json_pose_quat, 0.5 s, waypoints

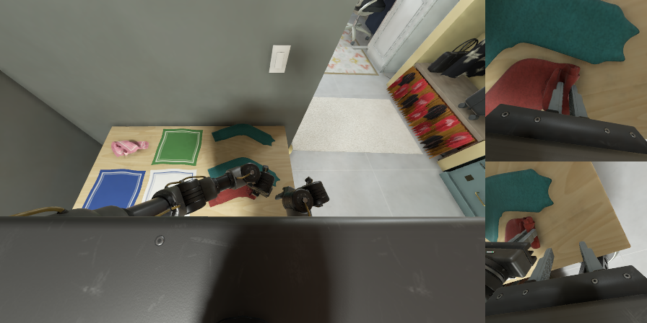R 309 -187 862, 13 32 -94, -34 -87 -35, 50. L 381 -71 800, 19 5 -98, -49 -86 -14, 13. Base. Head 0 62. Camera 114 1 1612, 47 0 -88, 0 -100 0
{"right": {"position": [0.309, -0.187, 0.862], "rotation": [0.173, -0.967, 0.181, -0.035], "gripper": 0.050}, "left": {"position": [0.381, -0.071, 0.800], "rotation": [0.052, -0.961, 0.258, -0.087], "gripper": 0.013}, "base": [0.000, 0.000, 0.000], "head": [0.001, 1.081]}

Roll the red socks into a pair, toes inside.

{"right": {"position": [0.310, -0.187, 0.862]}, "left": {"position": [0.384, -0.065, 0.799], "gripper": 0.007}}
